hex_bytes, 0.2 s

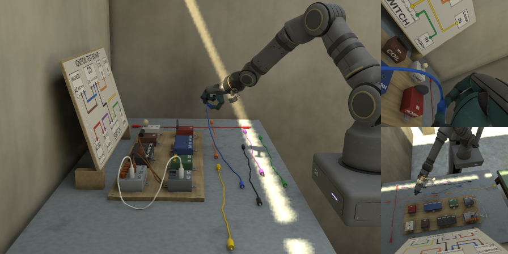R 74 325 1505, -14 89 44, -84 -34 43, 3, tips 15 27 90, 15 48 92, 6 37 53. Base. Camera 470, 0 26 97, 100 -1 0

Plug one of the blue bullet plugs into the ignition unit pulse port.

9A78617B5819953956FFF800800800800800800800800800800800800
